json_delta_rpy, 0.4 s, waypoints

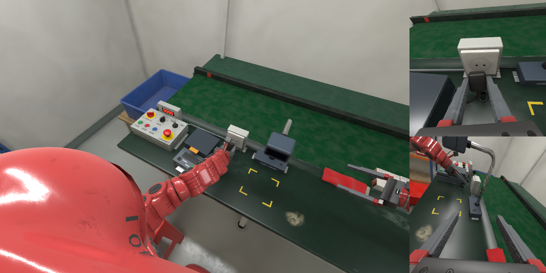R 672 -235 200, 25 89 -38, 96 -18 22, 80. L 677 204 79, 82 8 -56, 10 -99 0, 35. Camera 151 37 802, 56 32 -77, 50 -87 0

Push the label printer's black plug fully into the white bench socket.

{"right": {"position": {"x": 0.0, "y": 0.1, "z": -0.1}}, "left": {"position": {"x": -1.7, "y": -1.1, "z": -6.9}, "rotation": {"roll": 2.4, "pitch": -20.7, "yaw": -3.9}, "grip": 0.31}}
